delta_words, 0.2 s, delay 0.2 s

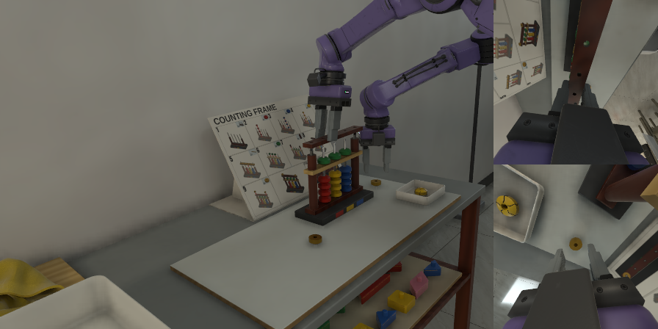R 348 399 1177, 0 100 0, -99 0 13, 46. L 177 250 1016, -13 98 -12, 68 0 -74, 27. Base. Camera 466, -2 29 96, 100 8 0

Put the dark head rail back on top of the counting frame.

R right 0 L down 15 tipaway 0 close 27 B500500500
